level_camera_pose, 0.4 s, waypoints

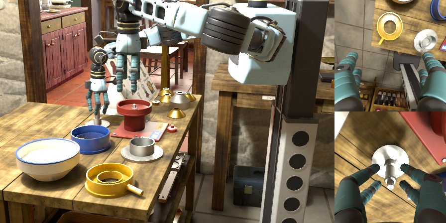R -274 559 1621, -4 100 -3, 54 0 -84, 36, tips 19 -26 131, 19 26 131, -19 26 131, -19 -26 131. L -99 303 1124, 0 100 0, 0 0 100, 112, tips 19 66 131, 19 -66 131, -19 -66 131, -19 66 131. Base. Camera 631, 1 33 94, 100 -2 0
R432640655496600497554500416036t500500500i500500500m500500500r500500500 L475576531500600500500500600112t500500500i500500500m500500500r500500500 B500500500

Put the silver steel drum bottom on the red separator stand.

R431648655495600497554500416036
